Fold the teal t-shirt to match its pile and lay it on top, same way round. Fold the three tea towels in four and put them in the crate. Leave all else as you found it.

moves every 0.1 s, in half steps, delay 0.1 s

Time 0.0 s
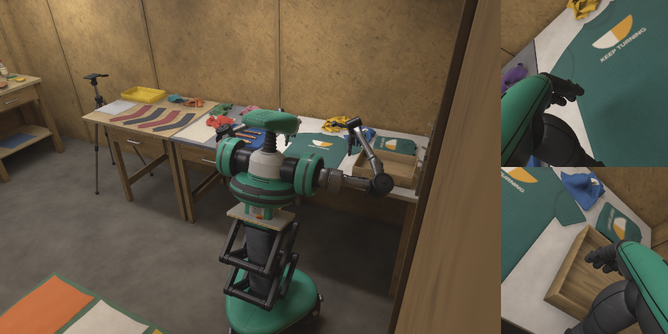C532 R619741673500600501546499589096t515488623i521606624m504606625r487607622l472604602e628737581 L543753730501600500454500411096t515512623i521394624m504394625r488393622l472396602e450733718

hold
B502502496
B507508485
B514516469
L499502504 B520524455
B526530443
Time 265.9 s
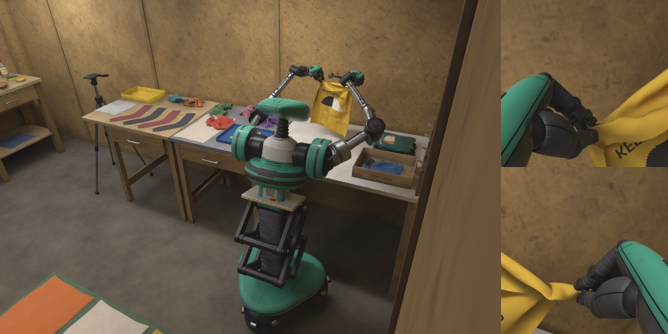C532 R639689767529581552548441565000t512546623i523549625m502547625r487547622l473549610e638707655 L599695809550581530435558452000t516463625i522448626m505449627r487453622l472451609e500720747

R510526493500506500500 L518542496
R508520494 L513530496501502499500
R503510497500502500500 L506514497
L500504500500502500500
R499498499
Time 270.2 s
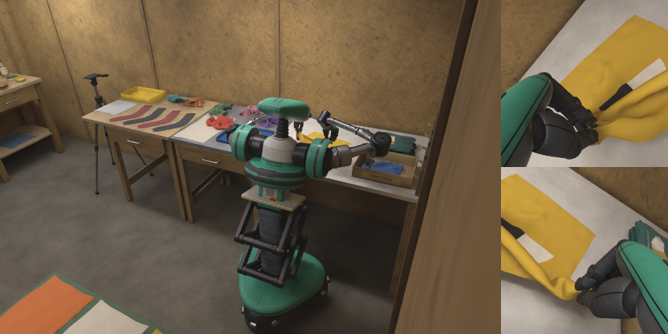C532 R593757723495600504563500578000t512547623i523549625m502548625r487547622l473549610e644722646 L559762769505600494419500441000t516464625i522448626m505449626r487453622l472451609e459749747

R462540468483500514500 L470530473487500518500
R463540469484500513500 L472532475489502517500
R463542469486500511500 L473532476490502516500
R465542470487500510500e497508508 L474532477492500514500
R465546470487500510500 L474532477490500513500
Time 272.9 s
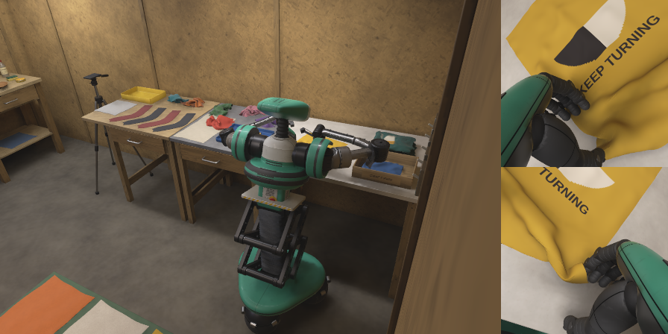C532 R575779704473593474553537576053t515513625i521580626m504580625r488581621l472583609e644731647 L542779755482596479422473444052t515487624i521420625m504419625r488420622l472417609e450752743

R504484496499492501500 L494484497501504496500
R510464501503486500500 L497466497504510493500
R517446508506478497500 L497446497507518487500
R524438513508472494500 L499438499508524486500
R528444517510470496500 L497448500506528486500e483480500
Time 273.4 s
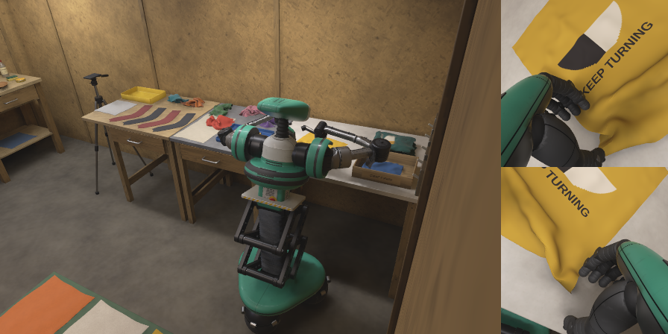C532 R578772704477593471544536582053t515513625i521580626m504580625r488581621l472583609e645728644 L541772755486598484416480450052t515487624i521420625m504419625r488420622l472417609e447749743

R528456520510470496500e506482477 L497462497503530489500
R530466524510470496500 L497470497503530492500
R530468527510470496500 L497472497503530492500
R533470530511472497500 L496474496501530490500
R533472530511472497500 L493476493501530490500
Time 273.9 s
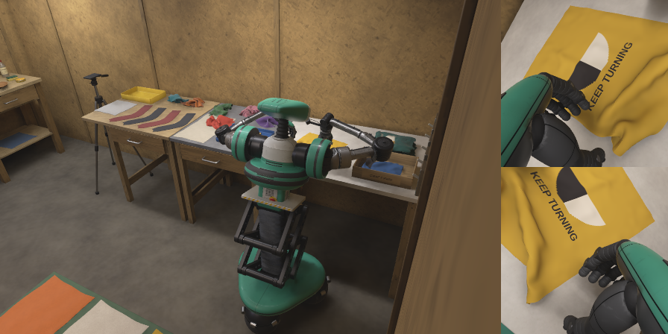C532 R586762710488596475521527594053t515513625i521580626m504580625r488581621l472583609e646725639 L540762755492599490404489474052t515487624i521420625m504419625r488420622l472417609e445747743

R534474534513474496500 L491478494503532492500
R535476538513474496500 L491480494501532493500
R537478539511474497500 L490482493501532493500
R537480542513474499500 L489484492503534494500
R538482547513474499500 L487484490503534494500
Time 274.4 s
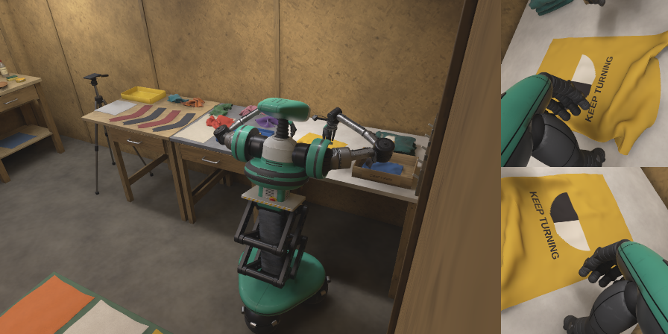C532 R595755720496598482499518598053t515513625i521580626m504580625r488581621l472583609e646726638 L538757753497600494400497501052t515487624i521420625m504419625r488420622l472417609e443747742

R540484548513476499500e499498504 L487486490501534496500
R541486552513476499500 L484490490501536496500
R541488555514478497500 L486492489503536497500
R541494558516478499500 L484494487503536497500
R543492559514480500500 L484494490503536497500
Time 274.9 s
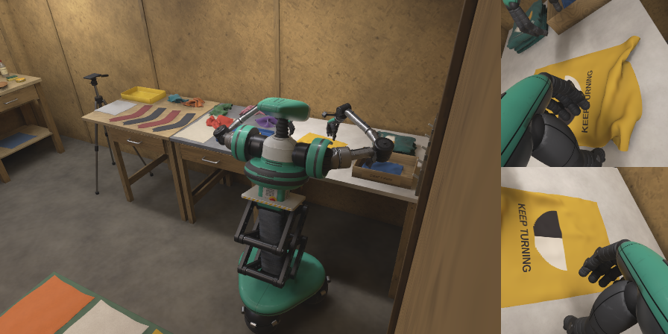C532 R605752734500600493478507597053t515513625i521580626m504580625r488581621l472583609e645727641 L535755750499600498405500532052t515487624i521420625m504419625r488420622l472417609e444747742

R537496551511484500500 L487496490503530497500
R527498538508488500500 L491498492503522500500
R513500521506494500500 L494498494501512501500
hold
R500498500
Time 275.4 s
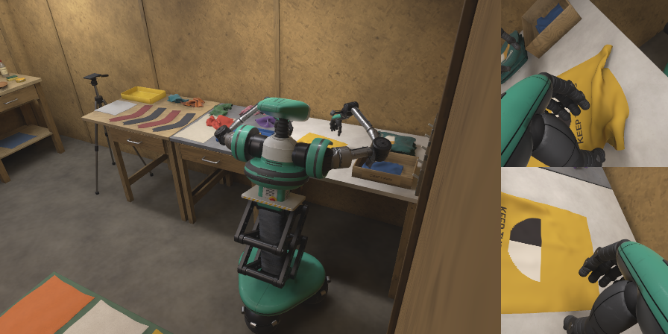C532 R612752744500600500467500594053t515513625i521580626m504580625r488581621l472583609e645728645 L532754749500600500414500551052t515487624i521420625m504419625r488420622l472417609e445748743

hold
hold
hold
R496500521500492500500t500503500i500499500r500497500l500497500 L510500490500504500500t500496500i500504500m500504500r500504500l500504500
R492502548500484500500t500509499i500496499m500498499 L521502479499508499500t500492500m500502500
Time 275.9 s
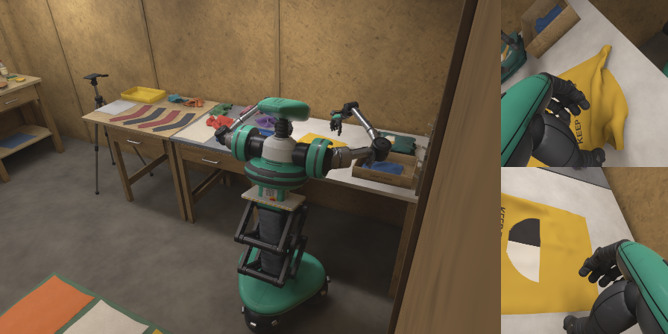C532 R612751745500600500465500594052t515513625i521580626m504580625r488581621l472583609e644728647 L533754748500600500414500551051t515486624i521420626m504420625r488420622l472418609e446748743

R487508578500474500500t500503500i500498500m500498500r500498500e475498579 L534506469499512499500t500498500i500502500r500502500l500502500
R485512595501470499500t500505500i500497500r500499500l500499500e463498593 L541510462499514499500t500495500i500503500m500501500r500501500l500501500e534508511
R483518599503470500500t500498500i500499500m500498500e452502599 L544514459499514499500t500501500i500501500m500502500
R483522593503470500500e445504595 L539518460499512499500
R486530582503472500500m500499500 L537524463500512497500
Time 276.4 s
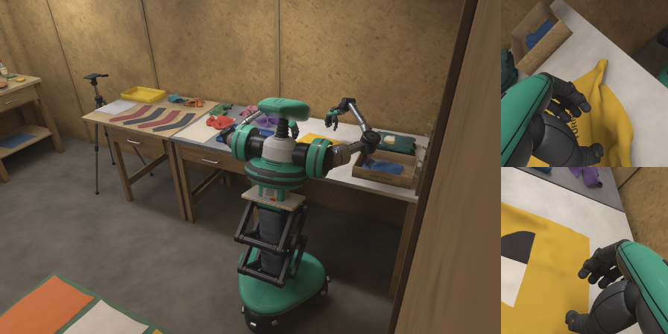C532 R608755768500600500443500582044t515518624i521577625m504578625r488578621l472580609e634728669 L543757739500600499420501561043t515481624i521424626m504423625r488423622l472421609e454750746

R487534575501476499500 L532528467500512497500
R489536568501480499500 L528528472499510499500
R490540558501482499500 L524534476499508499500
R492544545503486500500 L520536480499506499500
R493548535501490499500 L516538484500504500500
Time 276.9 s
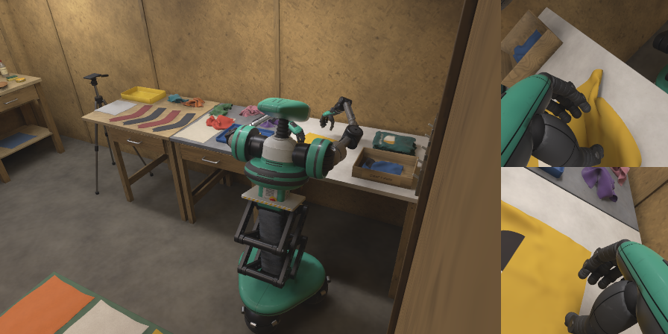C532 R605764784499600500429500571045t515517624i521577625m504577625r488578621l472580609e617729687 L550765732501600498426502567043t515482624i521424626m504424625r488423622l472421609e460755745

R497550523501492499500 L511540489500504500500
R497550514 L507544493
R500556506 L503554497
R500562503 L499562499
R501560499 L499558499
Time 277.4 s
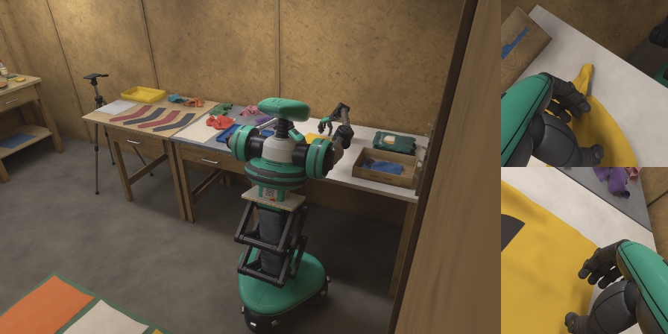C532 R604778787500600500427500568045t515517624i521577625m504577625r488578621l472580609e610734692 L552778731501600498427502568043t515482624i521424626m504424625r488423622l472421609e458760743

R500546500 L499546499
R500524500 L500526500
hold
hold
hold
R500500500
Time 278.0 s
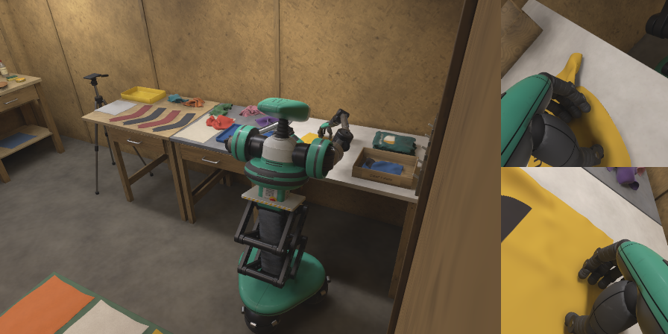C532 R604785787500600500427500568045t515517624i521577625m504577625r488578621l472580609e609737692 L552784731501600498427502568043t515482624i521424626m504424625r488423622l472421609e457763741

R500502500 L500502500
R499504499 L500504500
R499506499 L499506499
R500506500 L500506497
R500508500 L501506499
L500506500
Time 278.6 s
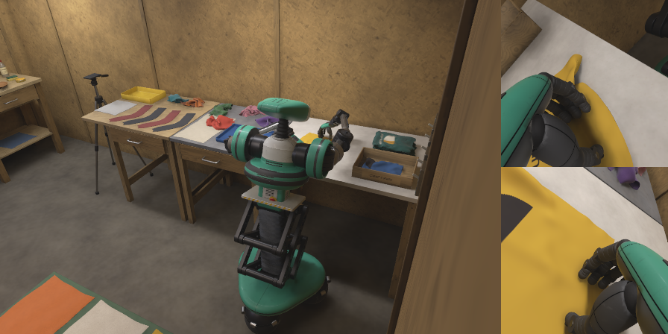C532 R604785787500600500427500568045t515517624i521577625m504577625r488578621l472580609e609737692 L552785731501600498427502568044t515483624i521424626m504424625r488423622l472421609e457763741

hold
hold
R501508501t500500501
hold
hold
L501506501
